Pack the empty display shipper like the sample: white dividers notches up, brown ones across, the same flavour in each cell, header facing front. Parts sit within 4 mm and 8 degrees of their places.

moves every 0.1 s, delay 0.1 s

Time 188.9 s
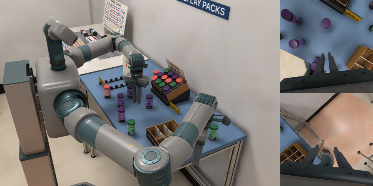C532 R557709460500600500466500406066e507650391 L490728595501600500593499462016e453664671

L460500557501483501500
L460500557500483501500
L461499556500484500500
L461499556500484500500
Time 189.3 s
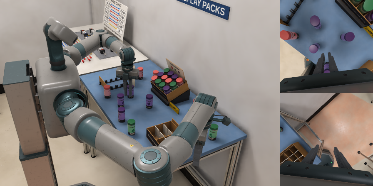C532 R557709460500600500466500406066e507650391 L475728617501600500599499485016e427664684

L461499556500484500500e421495517
L460500556501483501500e420496512
L461499556501483501500e422495507
L461499556501484501500
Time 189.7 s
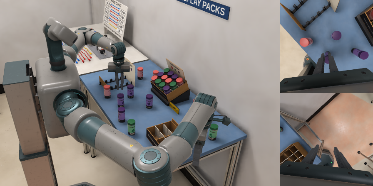C532 R557709460500600500466500406066e507650391 L464728635500600500600500503016e398663689

L461500556500484500500
L461500556500484500500
L461499556501483500500
L461499556501484500500
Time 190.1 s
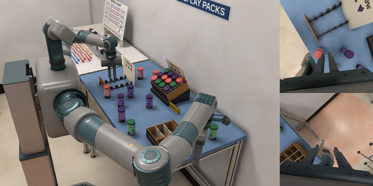C532 R557709460500600500466500406066e507650391 L448728657500600499597500525016e371662687

L461499556501484500500
L462502554501484500500
L465507550501485501500e461498486
L473512539501488501500e473501490
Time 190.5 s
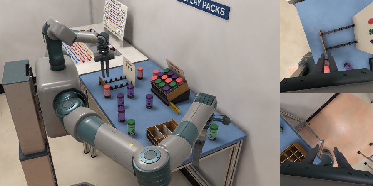C532 R557709460500600500466500406066e507650391 L436730676500600500590500543016e352660681

L484516523
L493514510501497500500
L497509502
hold
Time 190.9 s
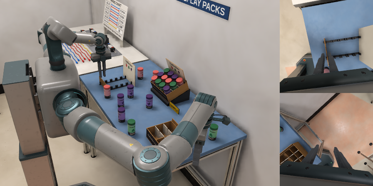C532 R557709460500600500466500406066e508650391 L433734680500600500589500546016e348660679

hold
hold
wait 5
L500499498
hold
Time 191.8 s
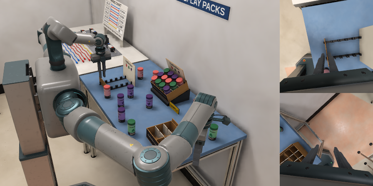C532 R557709460500600500466500406066e507650391 L433734680500600500589500546016e348660679

hold
hold
L500506499
L501513499
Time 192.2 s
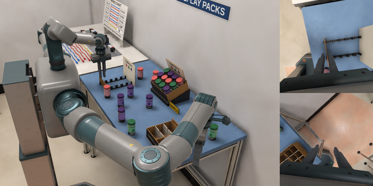C532 R557709460500600500466500406066e507650391 L433735680500600500589500546016e348660679

L500522499
L500525499
L499524499
L500517500
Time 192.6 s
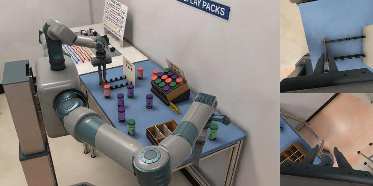C532 R557709460500600500466500406066e507650391 L433744679500600500589500546016e350660680

L499510500
hold
hold
L499499499500500500484
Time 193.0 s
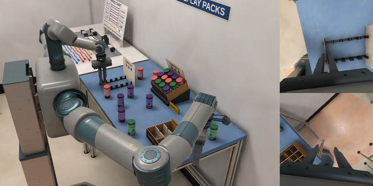C532 R557709460500600500466500406066e507650391 L433746680500600500589500546016e350660680

hold
hold
hold
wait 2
L499490500
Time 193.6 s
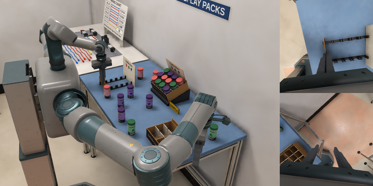C532 R557709460500600500466500406066e507650391 L433746679500600500589500546002e350660680

L499480500
L500464500
L501452497
L505444492500502500500
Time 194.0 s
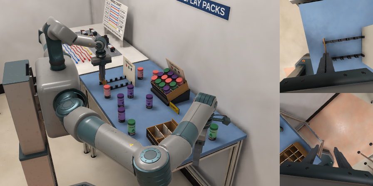C532 R557709460500600500466500406066e507650391 L434735680500600500589500546002e349660679

L510445483500505500500
L521459469500511500500
L530477456500515500500
L536491448500518500500
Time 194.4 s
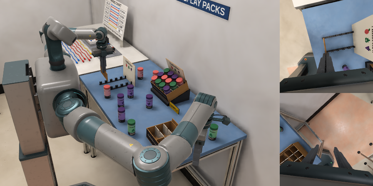C532 R557709460500600500466500406066e508650391 L442720668500600501594499534002e356660682

L538497444500518500500
L538499444500519499500
Re501501501 L537500444500519499500e567501513
L538499444500519499500e571499509
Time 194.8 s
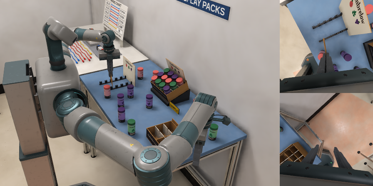C532 R557709460500600500466500406066e508650391 L454720651501600502599499515002e377661688

L538499444500519499500e575499506
L538499444500519499500e578498500
L538500445500519499500
L538499445500519499500
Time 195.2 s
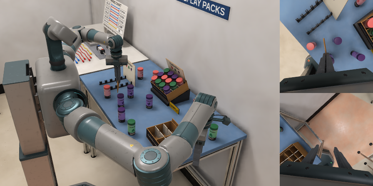C532 R557709460500600500466500406066e508651391 L469720629502600502599498489002e405660689

L537499445500518499500
L537499444500518499500
L537499444500519499500
L538499445500519499500e574500469
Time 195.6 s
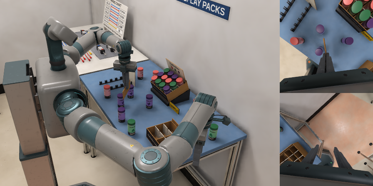C532 R557709460500600500466500406066e507651391 L483720610503600502594498466002e433661682

L538499445500519499500e569497466
L538499445500518499500
L537500445501519499500
L537500445501519499500
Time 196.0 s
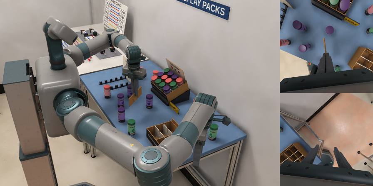C532 R557709460500600500466500406066e507650391 L495720593503600502586498448002e457660668

L537499446501519499500
L538499446500518499500
L538499446500518499500
Re502500503 L538499446501519498500e542497448
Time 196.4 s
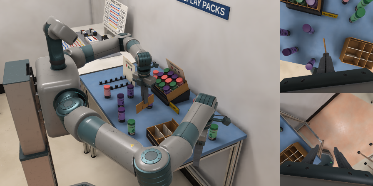C532 R557709460500600500466500406066e507650391 L509720573504600503572499430002e476660651

L537499446501519498500e538495447
L537498446501519498500
L536500447501518499500
L533507453501516499500
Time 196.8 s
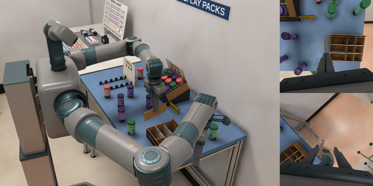C532 R557709460500600500466500406066e507650391 L524720552505600504551501414002e489658631

L527515462500513499500
L516519477500508499500
L507519491
L501513499
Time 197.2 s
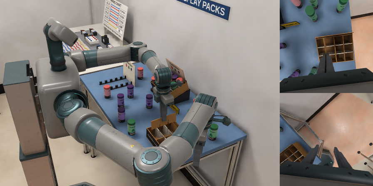C532 R557709460500600500466500406066e507650391 L529726543505600504543501410002e494662620

hold
hold
hold
hold
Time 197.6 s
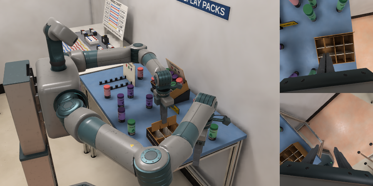C532 R557709460500600500466500406066e507650391 L529727543506600503543501410002e494663620

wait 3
L499499501
L498499502
hold
L498499502
hold
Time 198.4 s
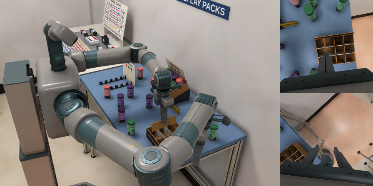C532 R557709460500600500466500406066e507650391 L529727544506600503543501410002e494663621

hold
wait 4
L498503500499501499500
L498507500
L498509500499500500500
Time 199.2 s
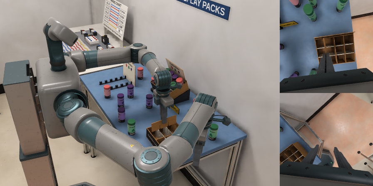C532 R557709460500600500466500406066e507650391 L529728544506600503543500410002e494664621

L498509500499500501500
L498506500499500503500
L498504500498500503500
L499503501498500504500
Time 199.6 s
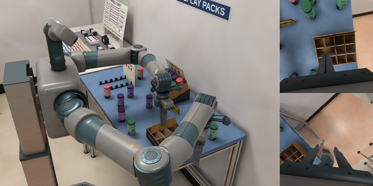C532 R557709460500600500466500406066e507650391 L529731544503600501543500410002e494666621

L500504501498500503500
L500507501499500503500
L500510501
L499514501
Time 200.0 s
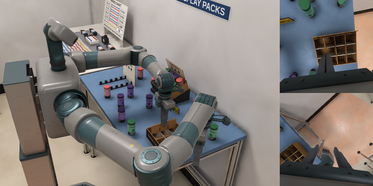C532 R557709460500600500466500406066e507650391 L529734544500600500543500410002e494668621

L499517501
L498518501
L499518501
L499518500
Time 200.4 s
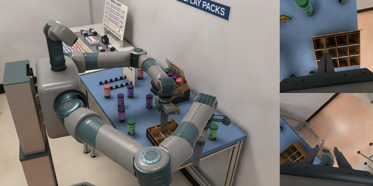C532 R557709460500600500466500406066e507650391 L529741544500600500543500410002e493672621

L499516501
L499512501
L499508501
hold
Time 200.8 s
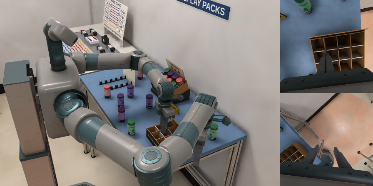C532 R557709460500600500466500406066e507650391 L529745544500600500543500410002e493675621

hold
L498500500
hold
hold
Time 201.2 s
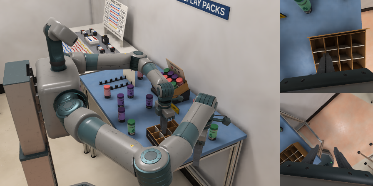C532 R557709460500600500466500406066e507650391 L529746544500600500543500410002e493675621

L499500500499500500515
L499500500499500500514
hold
L499498501500500500500
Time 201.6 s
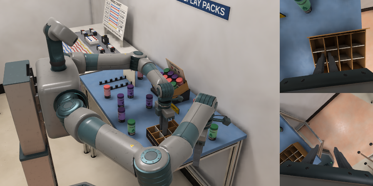C532 R557709460500600500466500406066e507650391 L529746544500600499543499410016e493675621

R500499506500499500500 L499494501
R501500515500498499500 L499486501
R504502530500495499500 L499476500
R506504547501493498500 L498467501
R509505559501491497500 L498461501
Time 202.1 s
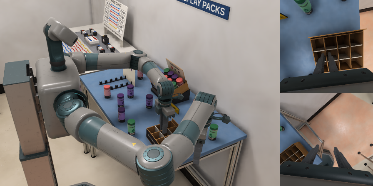C532 R558710466501600500470500405066e513649397 L529741544500600499543499410016e493671622

R510505565501490497500 L498458501
R510505567501490497500 L494462510500502500500
R510505567502490496500 L487470526500504500500
R510505567502490496500 L479481543500506500540
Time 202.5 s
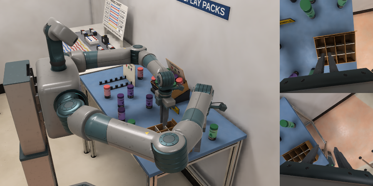C532 R563712491504600502483502402066e525648413 L528726547501600500541499409016e492663625

R510505567502490496500e527498552 L474491554500507500540
R510505567501490496500e525498554 L471497558500508500540
R510506567501490496500e523499557 L471499559500508501511
R510506566501490496500 L471500559500509501500
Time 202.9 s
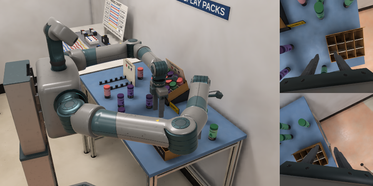C532 R567714512507600503493504400066e534647432 L520724564501600499534499406066e482662644

R510506566501490496500 L471501559501509501500
R511505566501489496500 L470501560501509501500
R511505566501489496500 L470501560501508501500
R511505566501490496500 L471500560500508501500
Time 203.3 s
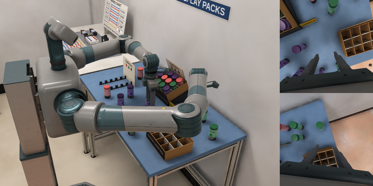C532 R571717538511599505508505400066e539649453 L509724588501600500522500402066e466663661

R510505566500490496500 L471500559500508500500
R510505566500490496500 L471500558500509500500
R510505566500490495500 L471500558500509500500
R511505565501490495500 L471500558501508501500e443498531
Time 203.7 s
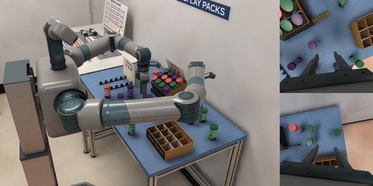C532 R575719559513599506519504402066e541650476 L501725606501600499513499401066e446664676

R512505565501490495500e491506568 L471500558501508501500e442498528
R512505565501490495500 L472500558501508500500e440498524
R512504565500490495500 L472499558500508500500
R510506563500490495500 L472501557501508500500
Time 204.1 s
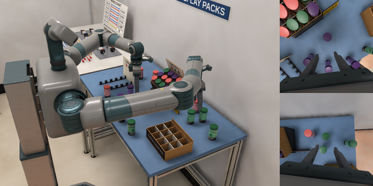C532 R579722585518598508532502405066e536653500 L490725630501600499501499400066e424663685

R510505560500491495500 L474500554501508501500
R509504550500492496500 L478500545501507501500
R507502536501494497500 L484499532501505500500
R505501520 L490499518
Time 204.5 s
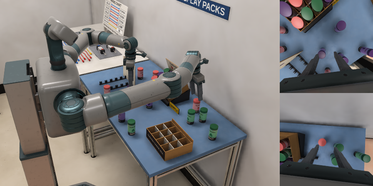C532 R582724603520598509541500409066e526656523 L482726646500600499493499400066e407664688

R503499507501499498500 L495498507
hold
hold
L500499499
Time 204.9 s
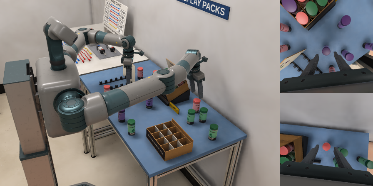C532 R583724607521597510543500410066e524657527 L480726649500600500492500400066e405664688

hold
hold
hold
hold
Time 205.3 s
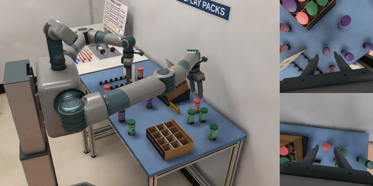C532 R583724607521597510543500410066e524657526 L481726649500600500492500400066e405664689

hold
hold
L500499497
R499498497
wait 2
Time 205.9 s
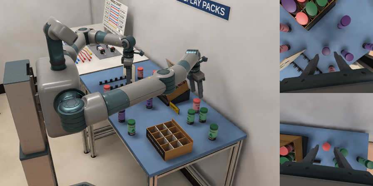C532 R584724607521597510543500410066e525657526 L481726649500600500492500400066e406664688

R498499498
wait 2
R499504497
R499511497
R499522497
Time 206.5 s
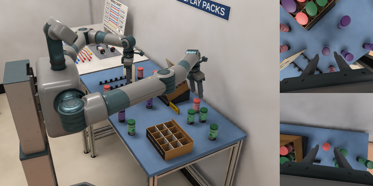C532 R583725607521597510543500410066e525658526 L481726649500600500492500400066e406664688

R498531497
R498532497
R498525498
R498514498
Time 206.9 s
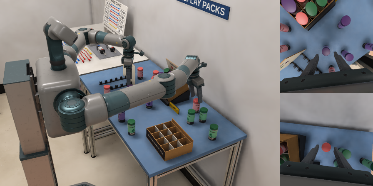C532 R583736606521597510543500410066e525663526 L481726649500600500492500400066e406664688

hold
R499500498
R499499498500499499467
hold
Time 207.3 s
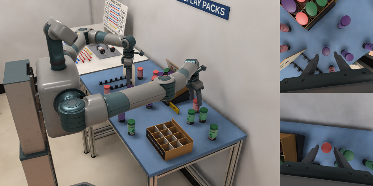C532 R583738606521597510543500410066e525664526 L481726649500600500492500400066e406664688

hold
R499498498500500500500
hold
hold
